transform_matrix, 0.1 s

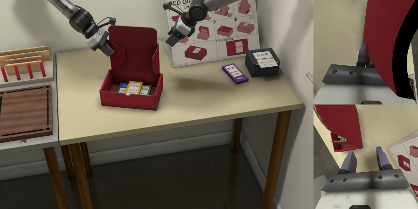R 228 -135 232, 2 61 -79, 100 -4 0, 53. L 197 121 174, -4 -62 -79, -100 6 0, 5. Base. Camera -1354 -324 1216, 76 13 -64, 14 -99 -3
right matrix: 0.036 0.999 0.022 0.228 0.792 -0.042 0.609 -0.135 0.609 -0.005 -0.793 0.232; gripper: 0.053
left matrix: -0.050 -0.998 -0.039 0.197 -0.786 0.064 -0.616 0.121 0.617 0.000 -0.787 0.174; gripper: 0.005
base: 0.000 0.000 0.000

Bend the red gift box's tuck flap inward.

right matrix: 0.040 0.999 0.015 0.242 0.871 -0.043 0.489 -0.095 0.490 -0.007 -0.872 0.254
left matrix: -0.047 -0.998 -0.034 0.197 -0.789 0.058 -0.611 0.122 0.612 -0.002 -0.791 0.174; gripper: 0.000
